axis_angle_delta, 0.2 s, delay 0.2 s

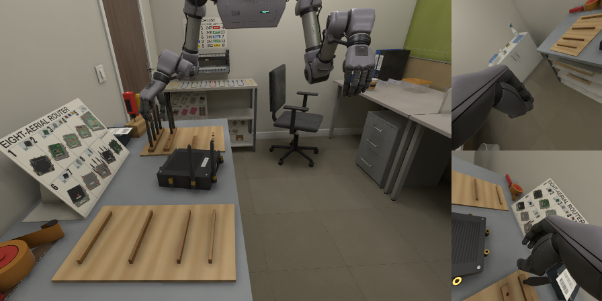R 352 -384 1056, 2 1 -100, 73 -68 0, 31, tips 15 24 124, 23 70 125, 5 70 125, -11 40 66, -27 38 59. L 467 281 1167, 1 0 -100, -97 25 -1, 0, tips 14 -39 124, 21 -48 125, 5 -49 125, -11 -51 122, -29 -52 109. Base. Camera 1220 -70 1366, -88 -4 -47, -3 100 -3

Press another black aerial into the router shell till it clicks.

right position: -6.5 -6.2 -0.8; rotation: -0.01 0.03 -1.00 36.9; thumb: 0.0 0.0 0.0; index: 0.0 -0.1 0.0; middle: 0.0 0.0 0.0; ring: 0.0 0.0 0.0; little: 0.0 0.0 0.0
left position: 0.1 0.0 0.0; rotation: 0.90 -0.41 0.18 0.1; thumb: 0.1 -0.3 -0.1; index: 0.0 -0.3 0.0; middle: 0.0 0.1 -0.1; ring: -0.1 -0.1 0.0; little: 0.0 0.0 0.0
base: 0.0 0.0 0.0
